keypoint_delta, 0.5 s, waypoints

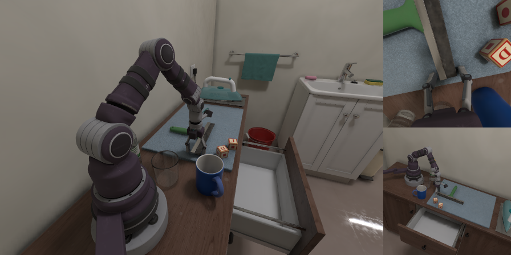R 16 376 455, 2 100 6, 94 0 -33, 49. Camera 410, 0 52 85, 100 0 0

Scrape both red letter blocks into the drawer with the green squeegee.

R500499500546500484454500515
